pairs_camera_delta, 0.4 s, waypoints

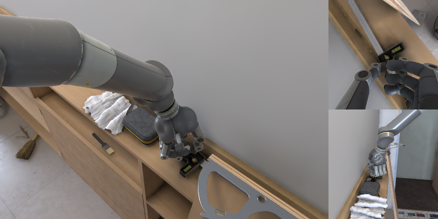R 85 114 775, 42 63 66, -91 34 26, 0, tips 0 0 176, 30 14 132, 0 15 132, -30 14 132. Camera 683, 0 -70 -71

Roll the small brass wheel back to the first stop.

position x=+0 y=+29 z=+4 rotation rx=-1.4 ry=+2.0 rz=-0.7 thumb thumb_x=+0 thumb_y=+1 thumb_z=+0 index index_x=+0 index_y=+0 index_z=+0 middle middle_x=+0 middle_y=+0 middle_z=+0 ring ring_x=+0 ring_y=+0 ring_z=+1
